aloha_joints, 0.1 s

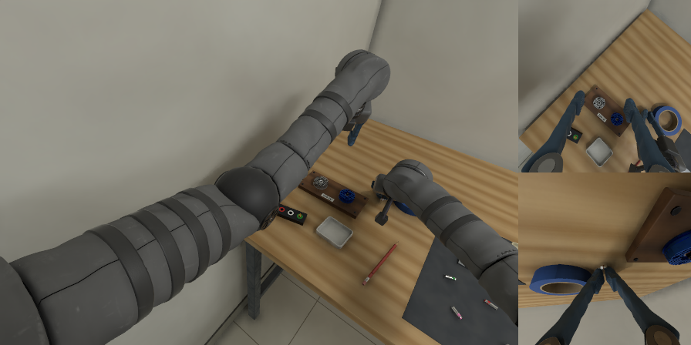R joints 55 13 -60 53 41 -64 64, 789 -151 19, 62 -4 -78, 6 100 0, 3. L joints 63 -15 -17 47 28 -108 68, 771 37 196, 43 10 -90, 22 -97 0, 80. Camera 119 35 639, 69 23 -68, 33 -94 1
[1.099, -0.261, -0.288, 0.818, 0.488, -1.881, 1.195, 0.65, 0.953, 0.232, -1.052, 0.928, 0.719, -1.110, 1.112, 0.03]

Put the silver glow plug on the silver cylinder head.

[1.099, -0.261, -0.288, 0.818, 0.487, -1.881, 1.196, 0.65, 0.917, 0.281, -1.030, 1.061, 0.790, -1.234, 1.146, 0.03]
